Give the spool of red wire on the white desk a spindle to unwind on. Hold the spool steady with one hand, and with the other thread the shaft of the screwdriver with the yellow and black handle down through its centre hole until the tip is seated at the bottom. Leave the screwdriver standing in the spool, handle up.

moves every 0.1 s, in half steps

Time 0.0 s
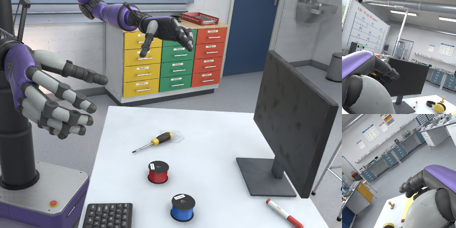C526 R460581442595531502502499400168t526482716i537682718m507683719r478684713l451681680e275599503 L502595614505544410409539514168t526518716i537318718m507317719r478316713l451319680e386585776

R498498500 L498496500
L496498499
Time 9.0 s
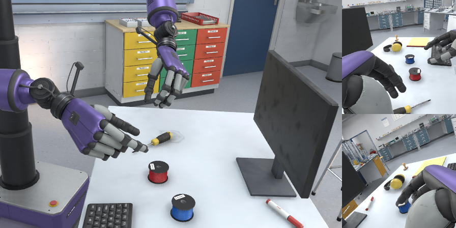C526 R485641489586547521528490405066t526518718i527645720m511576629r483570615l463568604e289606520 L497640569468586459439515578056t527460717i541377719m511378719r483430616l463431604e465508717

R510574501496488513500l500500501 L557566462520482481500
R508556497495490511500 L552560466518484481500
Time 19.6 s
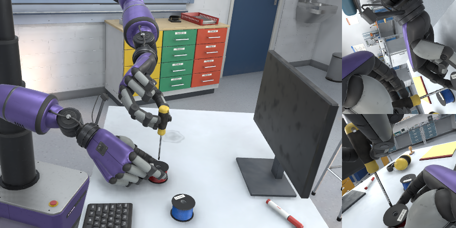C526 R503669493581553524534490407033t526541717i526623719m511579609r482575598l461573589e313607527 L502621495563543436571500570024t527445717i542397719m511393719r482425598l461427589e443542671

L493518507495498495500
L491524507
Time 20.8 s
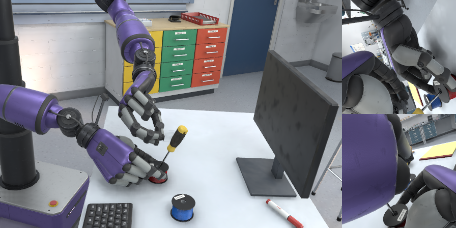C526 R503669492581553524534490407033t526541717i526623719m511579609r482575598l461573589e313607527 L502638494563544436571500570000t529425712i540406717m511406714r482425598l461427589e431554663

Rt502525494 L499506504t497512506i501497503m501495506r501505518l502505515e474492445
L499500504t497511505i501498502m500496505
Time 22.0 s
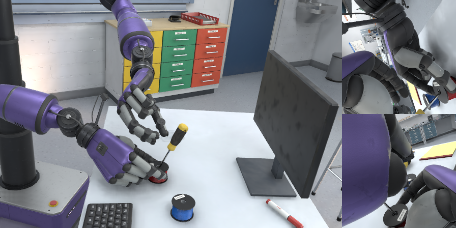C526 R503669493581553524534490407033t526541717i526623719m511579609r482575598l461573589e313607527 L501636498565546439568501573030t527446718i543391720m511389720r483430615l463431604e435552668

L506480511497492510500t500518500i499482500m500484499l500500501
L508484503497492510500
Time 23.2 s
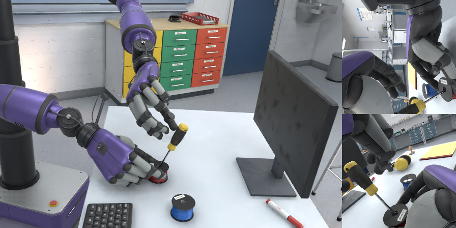C526 R503669493581553524534490407033t526541717i526623719m511579609r482575598l461573589e313607527 L508632500565559452547519586056t526459718i542377720m511377719r483430616l463432604e441545669

L508486503497490510500
L510486503497490508500
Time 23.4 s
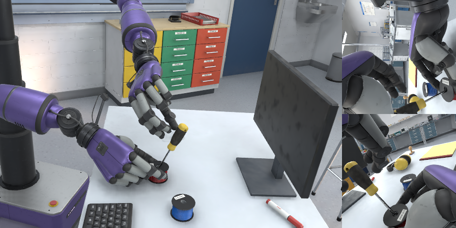C526 R503669493581553524534490407033t526541717i526623719m511579609r482575598l461573589e313607527 L510631500564561453543522588056t526459718i542377720m511377719r483430616l463432604e441544669

L508486501499492506500
L504488501499492506500
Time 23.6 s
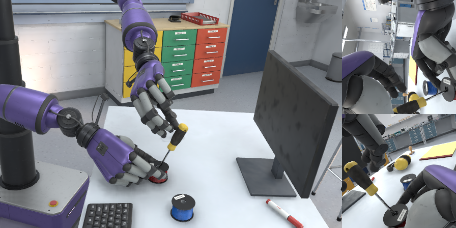C526 R503669493581553524534490407033t526541717i526623719m511579609r482575598l461573589e313607527 L511631501564563455539524589056t526459718i542377720m511377719r483430616l463432604e442542669

L502488500
hold
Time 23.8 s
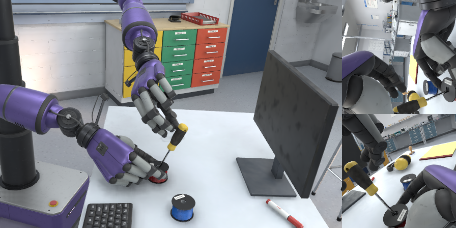C526 R503669493581553524534490407033t526541717i526623719m511579609r482575598l461573589e313607527 L511630501564563456538524589056t526459718i542377720m511377719r483430616l463432604e442542668

hold
hold
L507502493t500497500i500501500
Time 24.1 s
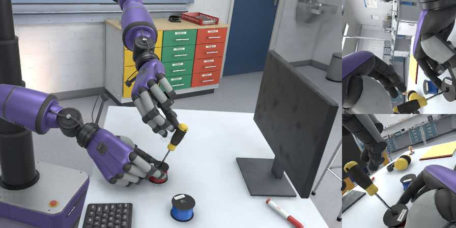C526 R503669493581553524534490407033t526541717i526623719m511579609r482575598l461573589e313607527 L511630501564563456538524589056t526459718i542377720m511377719r483430616l463432604e442542668

L516510488t500493499i499503499m500502499r500500499l500500499
L520514485t500496500i500504500m500503500r500500499l501500500
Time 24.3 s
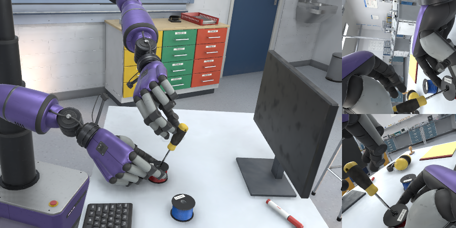C526 R503669493581553524534490407033t526541717i526623719m511579609r482575598l461573589e313607527 L513632499563563456538524589052t527456718i542378719m511377719r483430616l463432604e439543665

L516512488t500495499i500503500m500502500l501500499
L511508492t500491498i500504499m500504499r500499495l501499496
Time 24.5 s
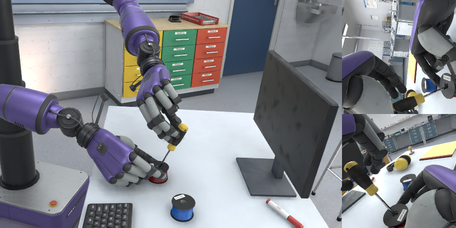C526 R503669493581553524534490407033t526541717i526623719m511579609r482575598l461573589e313607527 L516634497563564455538524589048t527454718i542381720m511379719r483430615l463432604e436545660

L506504497498498498500t500499500i500501500m500501500r500500501l500500501
Lt500504500m500501500r500500502
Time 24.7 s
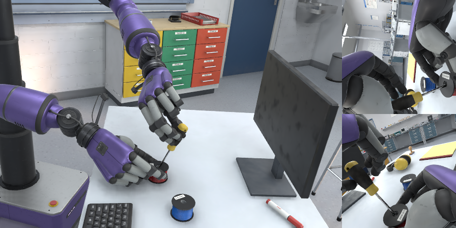C526 R503669493581553524534490407033t526541717i526623719m511579609r482575598l461573589e313607527 L517636496563564455538525589040t527449716i541383719m511381718r483429613l463431602e432546656

Lt500506501m500500501l500501503
hold
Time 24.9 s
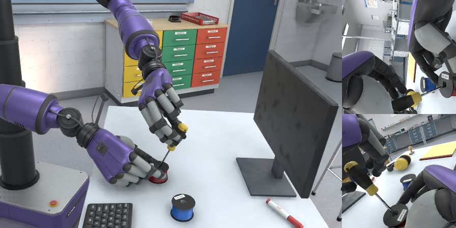C526 R503669493581553524534490407033t526541717i526623719m511579609r482575598l461573589e313607527 L517636496563563455538525589046t526454717i542382720m511381719r483430616l463432605e432547656

L497488505
hold
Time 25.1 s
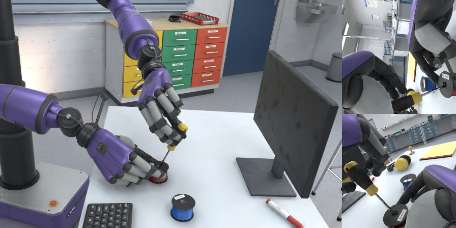C526 R503669493581553524534490407033t526541717i526623719m511579609r482575598l461573589e313607527 L517636496563563455538525589047t526455717i542382720m511381719r483430616l463432605e431547656

hold
hold
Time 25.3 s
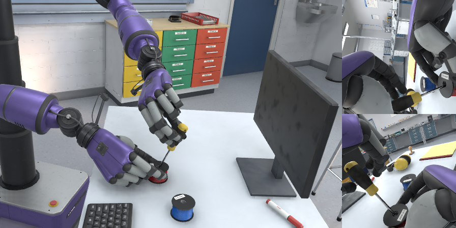C526 R503669493581553524534490407033t526541717i526623719m511579609r482575598l461573589e313607527 L517637496563563455538525589047t526455717i542382720m511381719r483430616l463432605e431547656

Lt500496500i500505500m500505500
hold
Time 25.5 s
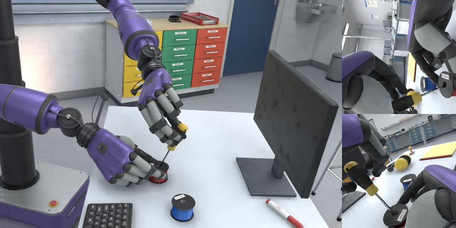C526 R503669493581553524534490407033t526541717i526623719m511579609r482575598l461573589e313607527 L517637496564563455538525589042t527453717i542384720m511384719r483430616l463432605e431547656

Lt500496500i500506500m500505500
Lt500497500i500506500m500505500
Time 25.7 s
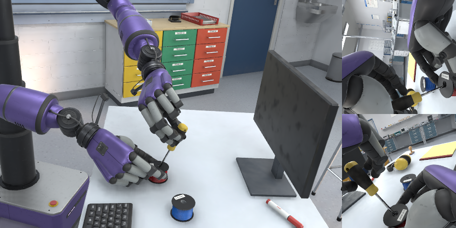C526 R503669493581553524534490407033t526541717i526623719m511579609r482575598l461573589e313607527 L517637496564563455538525589037t527450717i542388720m511387719r483430616l463432605e431547656

Lt500497500i500506500m500505500
Lt500497500i500506500m500505500
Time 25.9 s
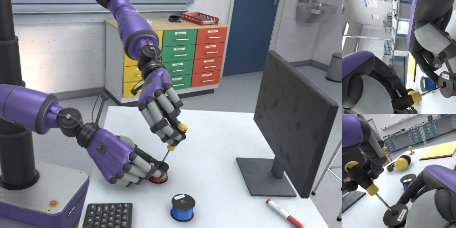C526 R503669493581553524534490407033t526541717i526623719m511579609r482575598l461573589e313607527 L517637496564563455538525589032t527449717i542392720m511390719r483430616l463432605e431547656

Lt500496500i500506500m500505500
L497488506t500501500i500501500m500505500
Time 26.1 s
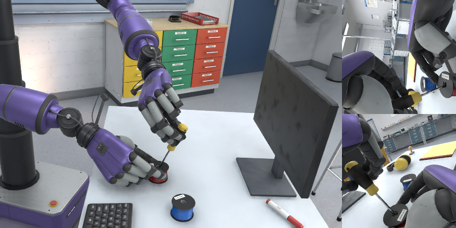C526 R503669493581553524534490407033t526541717i526623719m511579609r482575598l461573589e313607527 L517636496564563455538525589029t527449718i542394720m511393719r483430616l463432605e431547656

Lm500505500
Lt500493499i499505499m500502499r500500499l501500499
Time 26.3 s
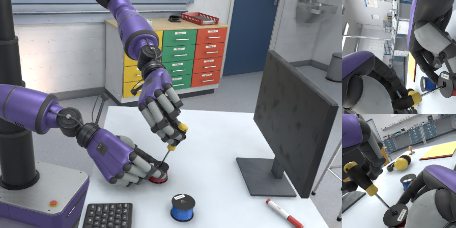C526 R503669493581553524534490407033t526541717i526623719m511579609r482575598l461573589e313607527 L517637496564563455538525589030t527450718i542393720m511395720r483430616l463432605e431547656

Lt501481496i498510497m500505497r500500495l501499496
Lt502472492i498514496m499509495l501499495
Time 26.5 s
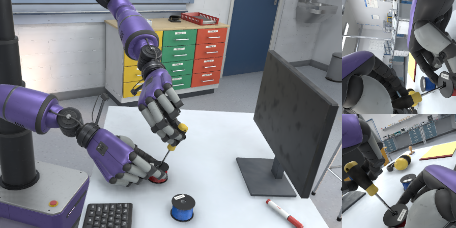C526 R503669493581553524534490407033t526541717i526623719m511579609r482575598l461573589e313607527 L517637496563563455538525589026t526448718i541395720m511395719r483430613l463431602e431548656

Lt502472492i498515495m499511495r500500495l501499495
Lt503472492i498515495m499511495r500500495l501499496
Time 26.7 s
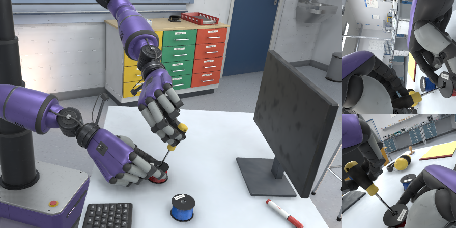C526 R504669493581553524534490407033t526541717i526623719m511579609r482575598l461573589e313607527 L517637496563563455538525589025t526447717i542395720m511396719r483430610l463431599e431548656

Lr500499495l501499496
Li497515495m500511496r500499495l501499496
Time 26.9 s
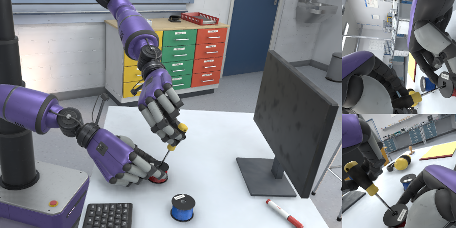C526 R504669493581553524534490407033t526541717i526623719m511579609r482575598l461573589e313607527 L517637496563563455538525589025t526447718i542395720m510396718r483429607l463430596e431548656

Lr500499495l500499496
Lr499499495l500499496
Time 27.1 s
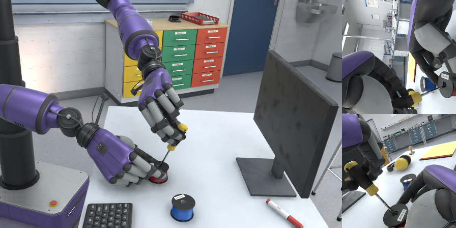C526 R504669493581553524534490407033t526541717i526623719m511579609r482575598l461573589e313607527 L517637496563563455538525589025t526447718i542395720m511396719r483429604l463429594e431547656

Lr499499495l500499496
hold
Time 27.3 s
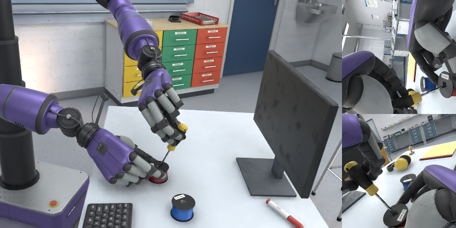C526 R504669493581553524534490407033t526541717i526623719m511579609r482575598l461573589e313607527 L517637496563563455538525589025t526447718i542395720m511396719r483429601l462428591e431547656

Lr500498497l500499497
hold
hold
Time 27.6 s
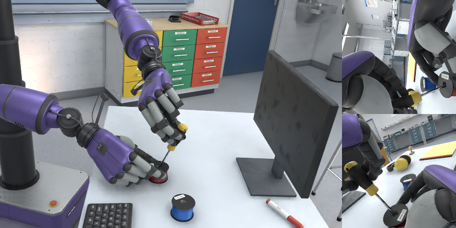C526 R504669493581553524534490407033t526541717i526623719m511579609r482575598l461573589e313607527 L517637496563563455538525589025t526447718i542395720m511396719r483427599l462427589e431547656

L492486503501502494500r499497499l500499500
L486484502500506488500
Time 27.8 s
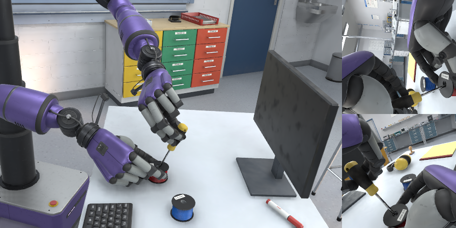C526 R504669493581553524534490407033t526541717i526623719m511579609r482575598l461573589e313607527 L517637496564562455539525589025t526447718i542395720m511396719r483426598l462427589e431548656

L480484503500508484500
L476484503501510480500
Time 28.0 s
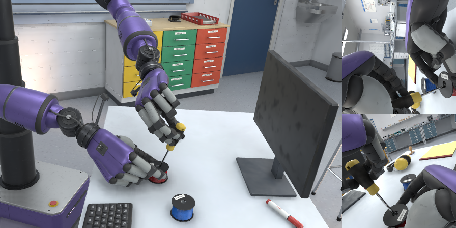C526 R503669493581553524534490407033t526541717i526623719m511579609r482575598l461573589e313607527 L515636496566559453543522588025t526447718i542395720m511396719r482425598l461426589e431550658

L474484500501512478500
L474486500499512478500
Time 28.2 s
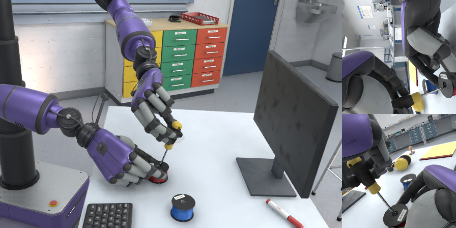C526 R504669493581553524534490407033t526541717i526623719m511579609r482575598l461573589e313607527 L512635495568554451548518586025t526447718i542395720m511396719r482425598l461426589e431552660

L476488501499512480500
L476490501499512480500
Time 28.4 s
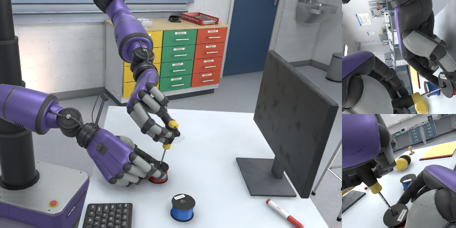C526 R503669493581553524534490407033t526541717i526623719m511579609r482575598l461573589e313607527 L510634495570549447553514584025t526447718i542395720m511396719r482425598l461426589e430555663

L474490502499512480500
L474494502501510480500
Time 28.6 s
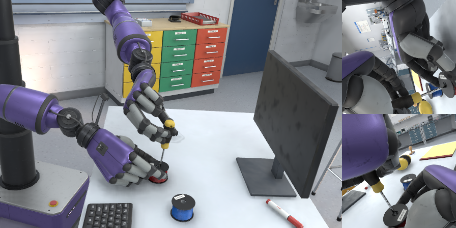C526 R504669493581553524534490407033t526541717i526623719m511579609r482575598l461573589e313607527 L507634494571543444558510581025t526447718i542395720m511396719r482425598l461426589e429558664

L478492503501510482500
L482492502500508484500
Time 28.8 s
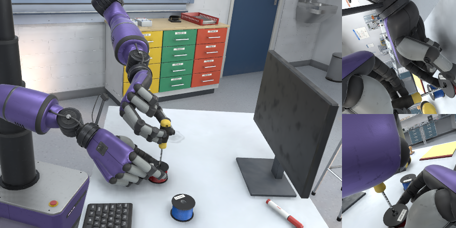C526 R503669493581553524534490407033t526541717i526623719m511579609r482575598l461573589e313607527 L505634494572539442561505579025t526447718i542395720m511396719r482425598l461426589e428560666

L484496504500508488500
L484496502501506490500
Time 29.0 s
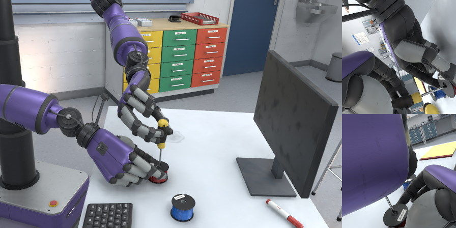C526 R504669493581553524534490407033t526541717i526623719m511579609r482575598l461573589e313607527 L503634494572535440564502577025t526447718i542395720m511396719r482425598l461426589e426562666

L492490503499502494500
hold
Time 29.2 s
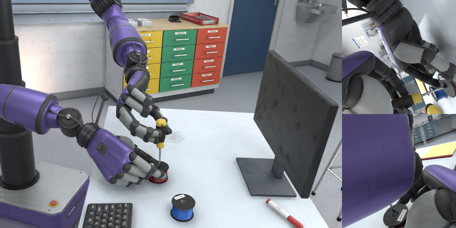C526 R503669493581553524534490407033t526541717i526623719m511579609r482575598l461573589e313607527 L502634494572533439565500576025t526447718i542395720m511396719r482425598l461426589e426563667

hold
hold
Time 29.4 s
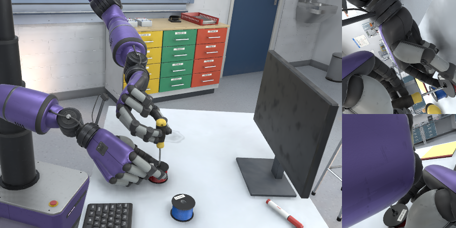C526 R503669493581553524534490407033t526541717i526623719m511579609r482575598l461573589e313607527 L502634494572533439565501576025t526447718i542395720m511396719r482425598l461426589e426563667

L500498500502500502500t504472491m499510496
L502502498503500504500
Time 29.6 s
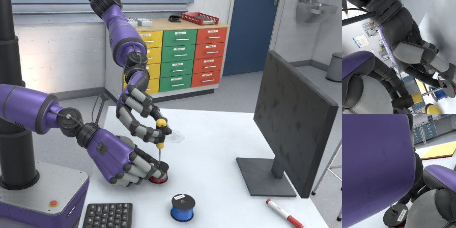C526 R503669493581553524534490407033t526541717i526623719m511579609r482575598l461573589e313607527 L503634494571534439565501576025t526447718i542395720m511396719r482425598l461426589e426562667

L504504497503500504500
L502506500503500504500
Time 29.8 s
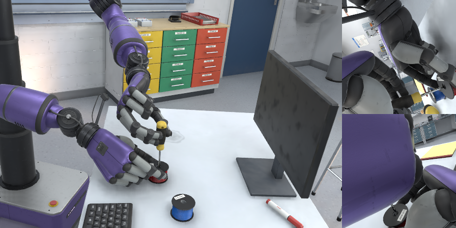C526 R503669493581553524534490407033t526541717i526623719m511579609r482575598l461573589e313607528 L503636493571536439565501576025t526447717i542395720m511396719r482425598l461426589e425561664

L502506502503500504500
L502502500503500504500
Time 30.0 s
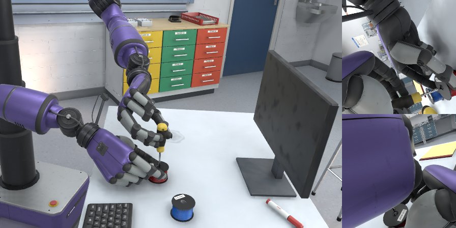C526 R503669493581553524534490407033t526541717i526623719m511579609r482575598l461573589e313607527 L503637493570537439565502576025t526447717i542395720m511396719r482425598l461426589e425561663

L502500500
L502500502504498501500
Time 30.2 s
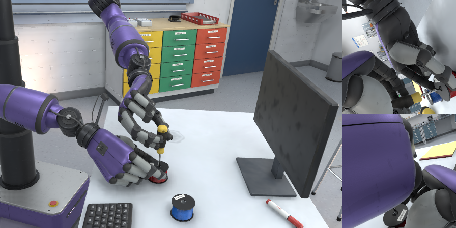C526 R503669493581553524534490407033t526541717i526623719m511579609r482575598l461573589e313607527 L504638492569538439565502576025t526447717i542395720m511396719r482425598l461426589e424560661

hold
hold
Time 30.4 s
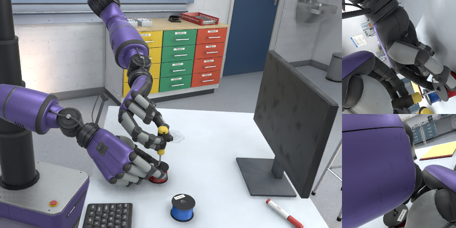C526 R503669493581553524534490407033t526541717i526623719m511579609r482575598l461573589e313607527 L504639492570539440565502576025t526447717i542395720m511396719r482425598l461426589e424559660

L497490505500500500500
hold
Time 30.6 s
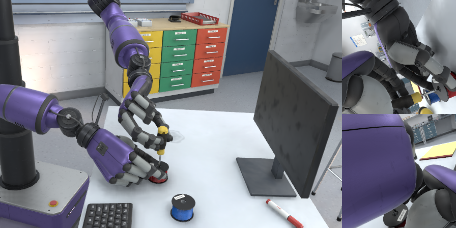C526 R503669493581553524534490407033t526541717i526623719m511579609r482575598l461573589e313607527 L504639492569539440565502576025t526447717i542395720m511396719r482425598l461426589e425559660

hold
L499494504
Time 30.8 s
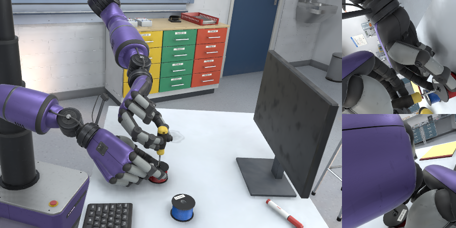C526 R503669493581553524534490407033t526541717i526623719m511579609r482575598l461573589e313607527 L504639492569539440565502576025t526447717i542395720m511396719r482425598l461426589e424559660

L499496504
Le486480458
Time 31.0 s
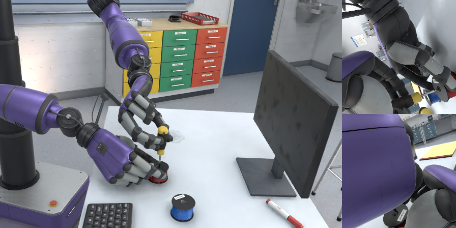C526 R503669493581553524534490407033t526541717i526623719m511579609r482575598l461573589e313607527 L504639492569539439565502576025t526447717i542395720m511396719r482425598l461426589e424559659

hold
hold
